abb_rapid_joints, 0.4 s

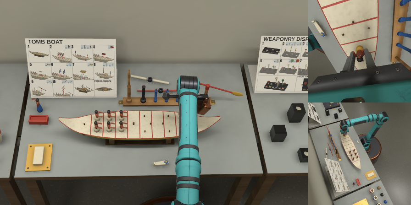R joints 16 -23 116 0 87 85, 406 -95 139, 0 0 -100, 98 -18 0, 28. Camera -588 331 1696, 57 -17 -81, -22 -97 5
MoveAbsJ [15.5,-23.1,115.9,0.2,87.3,84.6], vmax, fine, tool0;
g_MoveTo 27.9;

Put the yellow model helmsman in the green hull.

MoveAbsJ [15.3,-23.3,117.4,-0.1,85.6,85.3], vmax, fine, tool0;
g_MoveTo 43.9;
